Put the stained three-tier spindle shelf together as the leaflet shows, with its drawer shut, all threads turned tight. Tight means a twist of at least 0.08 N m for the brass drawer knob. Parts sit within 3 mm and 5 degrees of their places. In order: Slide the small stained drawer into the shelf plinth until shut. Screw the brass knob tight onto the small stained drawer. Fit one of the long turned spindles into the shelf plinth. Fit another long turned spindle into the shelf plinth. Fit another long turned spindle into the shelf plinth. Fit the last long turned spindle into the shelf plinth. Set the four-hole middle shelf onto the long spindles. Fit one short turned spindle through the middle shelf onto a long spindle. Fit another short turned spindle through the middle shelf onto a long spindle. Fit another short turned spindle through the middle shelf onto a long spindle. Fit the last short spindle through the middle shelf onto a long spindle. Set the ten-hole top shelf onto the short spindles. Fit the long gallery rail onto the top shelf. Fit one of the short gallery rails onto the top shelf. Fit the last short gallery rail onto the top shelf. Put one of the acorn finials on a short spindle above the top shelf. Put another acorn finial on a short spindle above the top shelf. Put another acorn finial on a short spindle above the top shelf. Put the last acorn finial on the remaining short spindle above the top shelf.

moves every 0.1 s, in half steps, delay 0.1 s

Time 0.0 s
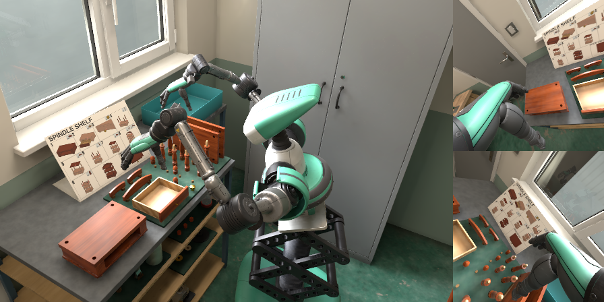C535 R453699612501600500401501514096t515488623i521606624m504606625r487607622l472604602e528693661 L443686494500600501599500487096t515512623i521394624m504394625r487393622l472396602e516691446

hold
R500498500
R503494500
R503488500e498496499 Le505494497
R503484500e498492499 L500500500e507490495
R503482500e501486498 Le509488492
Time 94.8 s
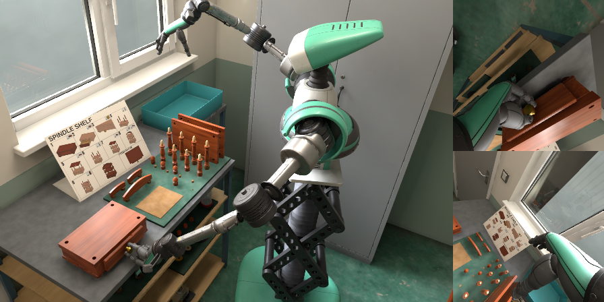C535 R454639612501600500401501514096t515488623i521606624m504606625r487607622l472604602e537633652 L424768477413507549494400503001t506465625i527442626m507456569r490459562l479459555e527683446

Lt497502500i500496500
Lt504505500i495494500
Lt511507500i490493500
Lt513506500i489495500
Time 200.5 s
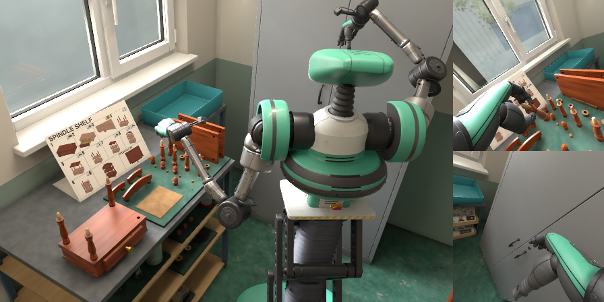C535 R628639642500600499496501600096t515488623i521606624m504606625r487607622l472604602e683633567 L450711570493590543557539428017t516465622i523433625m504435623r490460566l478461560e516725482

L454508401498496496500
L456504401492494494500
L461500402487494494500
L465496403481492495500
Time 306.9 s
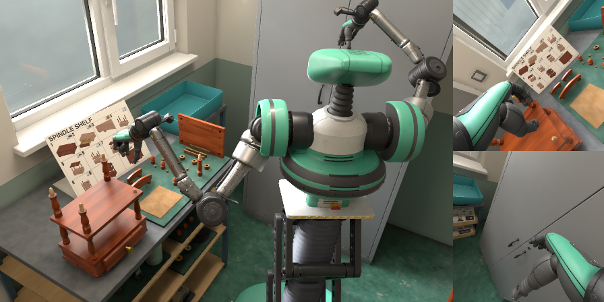C535 R628639643500600499496501600096t515488623i521606624m504606625r487607622l472604602e682633567 L425698521488599498572508431037t515479625i523428626m506427625r490460566l478461560e496709469

L558540590496518489500
L558540590499516492500
L559540589499514494500e500506510
L561540587499512494500
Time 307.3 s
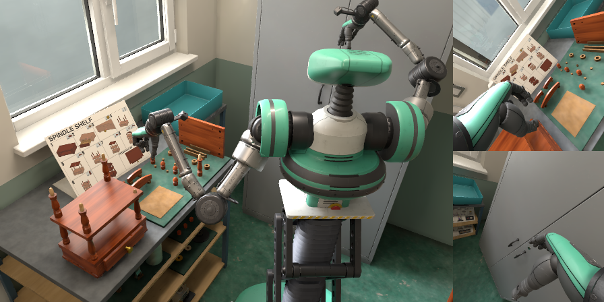C535 R628639643500600499496501600096t515488623i521606624m504606625r487607622l472604602e682633567 L439707542494600496563501422037t515479625i523428626m506427625r490460566l478461560e497711472

L562540589501512496500
L561538590503512497500
L561538590503510497500
L561538587503510497500
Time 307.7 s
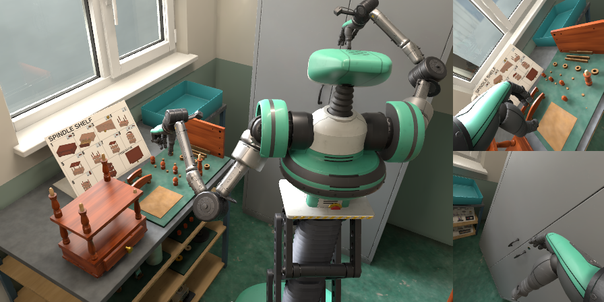C535 R628639643500600499496501600096t515488623i521606624m504606625r487607622l472604602e682633567 L452716560496600496556499417037t515479625i523428626m506427625r490460566l478461560e495712476

L561538587503510497500
L561538587503510497500
L561540587503510497500
L558542585504508498500
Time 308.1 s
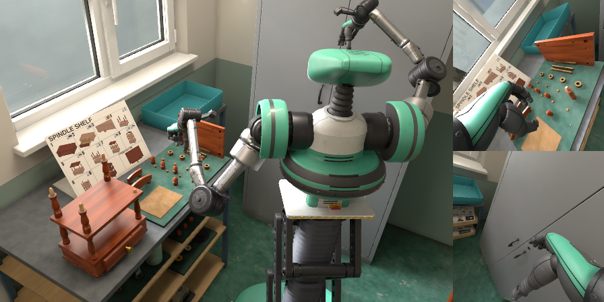C535 R628639643500600499496501600096t515488623i521606624m504606625r487607622l472604602e682633567 L465724578498600497550499413037t515479625i523428626m506427625r490460566l478461560e492713484

L556544581504508498500
L547550569503508497500
L539556557503506497500
L529560541504504498500
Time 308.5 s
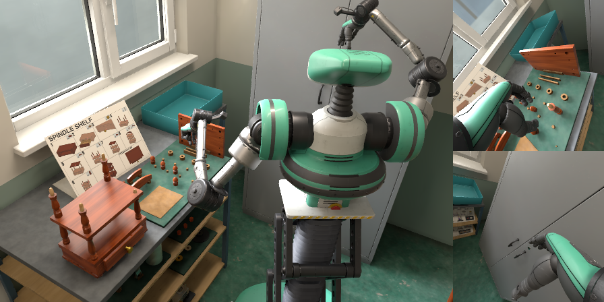C535 R628639643500600499496501600096t515488623i521606624m504606625r487607622l472604602e682633567 L475733592499600498546499411037t515479625i523428626m506427625r490460566l478461560e491714491

L519558528
L510546513501502498500
L503532505
L500516500
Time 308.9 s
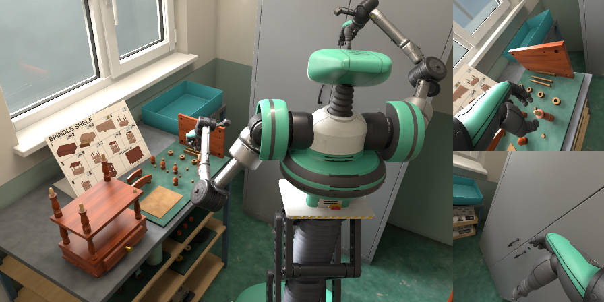C535 R628639643500600499496501600096t515488623i521606624m504606625r487607622l472604602e682633567 L479744597500600499544499410037t515479625i523428626m506427625r490460566l478461560e493717493

hold
hold
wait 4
L501508498502500501500
L500520497
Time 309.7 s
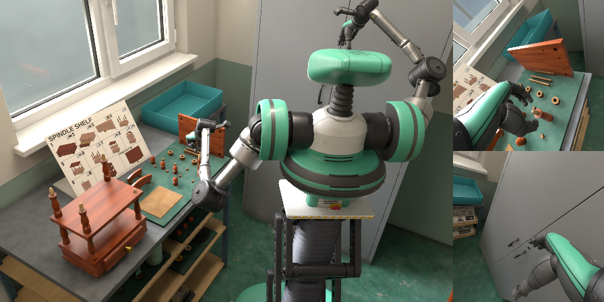C535 R628639643500600499496501600096t515488623i521606624m504606625r487607622l472604602e682633567 L479745597500600499544499410037t515479625i523428626m506427625r490460566l478461560e494717493

L500534497
L501542498
L501538498
L501528498
